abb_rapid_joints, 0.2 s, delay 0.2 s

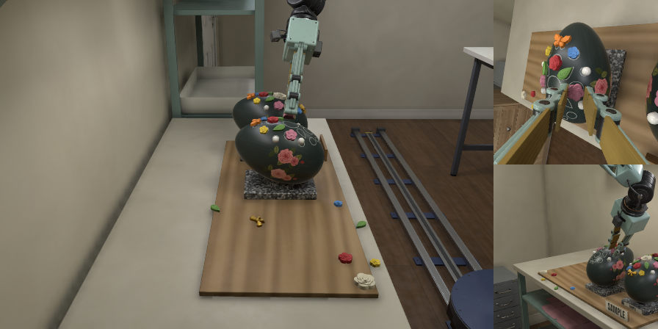R joints 7 41 95 53 54 -44, 890 118 1075, 13 63 -76, 6 -78 -63, 27. Torso joints 149. Base. Camera 965 1257 1446, 4 -90 -43, -100 -4 -1
MoveAbsJ [6.7,40.9,94.9,52.6,53.8,-43.5], vmax, fine, tool0;
g_MoveTo 27.4;
Set_torso [149.4];
Set_base [0.0,0.0,0.0];

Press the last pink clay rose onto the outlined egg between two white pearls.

MoveAbsJ [6.4,41.2,94.9,52.9,53.5,-43.8], vmax, fine, tool0;
g_MoveTo 22.0;
